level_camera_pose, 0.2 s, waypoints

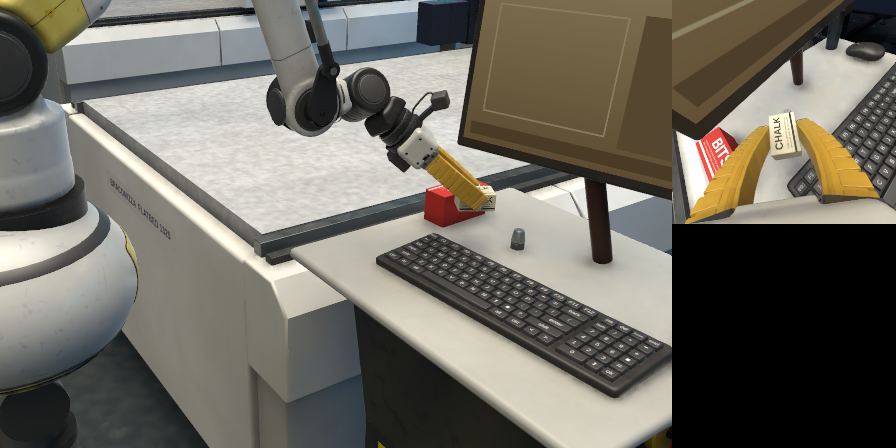R 239 461 1130, 76 65 4, 5 0 -100, 38. Camera 553, 1 41 91, 100 -1 0
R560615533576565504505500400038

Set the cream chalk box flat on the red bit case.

R554614556575566500500501400034
